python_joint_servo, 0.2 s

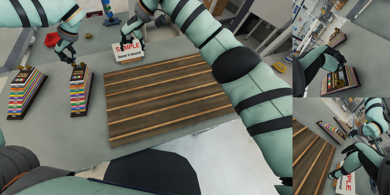R joints 98 11 -39 54 -125 103 107, 545 133 152, 0 0 -100, -16 99 0, 50, tips 13 -3 104, 12 82 105, 5 36 62. L joints 116 74 -114 88 -130 128 -75, 513 420 89, -1 0 -100, 50 -87 0, 0, tips 6 -40 100, 19 -44 103, 6 -47 103. Torso joints 177. Base. Head 9 49. Camera 178 14 425, 48 10 -87, 15 -99 -3
right.servo_j([1.703, 0.190, -0.682, 0.942, -2.173, 1.790, 1.872])
right.gripper.move(0.050)
right.move_thumb(0.013, -0.003, 0.104)
right.move_index(0.012, 0.082, 0.105)
right.move_middle(0.005, 0.036, 0.062)
left.servo_j([2.027, 1.286, -1.990, 1.544, -2.277, 2.229, -1.314])
left.gripper.move(0.000)
left.move_thumb(0.006, -0.040, 0.100)
left.move_index(0.019, -0.044, 0.103)
left.move_middle(0.006, -0.047, 0.103)
torso.move(0.177)
base.move(0.000, 0.000, 0.000)
head.move(0.151, 0.849)

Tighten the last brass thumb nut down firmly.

right.servo_j([1.704, 0.190, -0.682, 0.941, -2.173, 1.790, 1.871])
right.move_thumb(0.012, -0.003, 0.104)
right.move_index(0.012, 0.081, 0.105)
right.move_middle(0.005, 0.037, 0.062)
left.servo_j([2.027, 1.287, -1.989, 1.545, -2.277, 2.228, -1.314])
left.move_thumb(0.014, -0.047, 0.098)
left.move_index(0.018, -0.042, 0.102)
left.move_middle(0.005, -0.042, 0.102)
